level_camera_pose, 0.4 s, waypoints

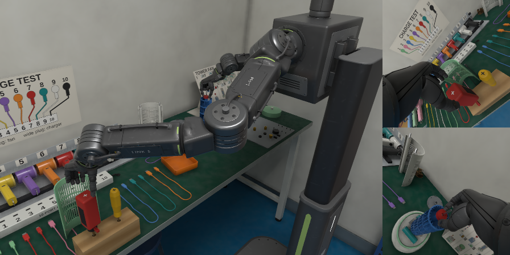R 87 556 1354, -1 100 0, -84 -1 55, 10, tips 11 24 105, 15 55 105, 5 38 58, -9 34 52, -18 33 47. L -271 529 630, -6 100 -7, 67 -1 -75, 61, tips 13 -3 104, 18 -76 105, 4 -76 106, -10 -76 102, -23 -75 92. Base. Camera 1582, 1 48 88, 100 -2 0
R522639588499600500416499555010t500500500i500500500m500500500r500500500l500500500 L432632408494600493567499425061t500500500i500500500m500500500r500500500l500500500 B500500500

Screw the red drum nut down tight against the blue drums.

R522639588499600500416499555017t503495500i497505500 Lt501500500i501500500m500499500l500498499
